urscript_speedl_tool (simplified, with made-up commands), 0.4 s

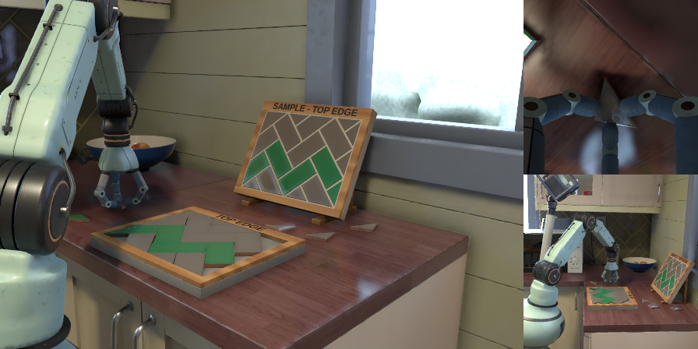R -340 347 1166, 0 100 0, 56 0 83, 25, tips 0 -22 132, 18 9 133, -17 9 133. Base. Camera 359, 0 22 98, 100 -1 0

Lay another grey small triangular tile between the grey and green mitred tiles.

speedl(in_tool([-0.090, -0.079, -0.096, 0.00, 0.00, -1.02]), a=5)
rq_move(238)
set_thumb([0.000, 0.000, 0.000])
set_index([0.000, 0.000, 0.000])
set_middle([0.000, 0.000, 0.000])
set_base([0.000, 0.000, 0.000])
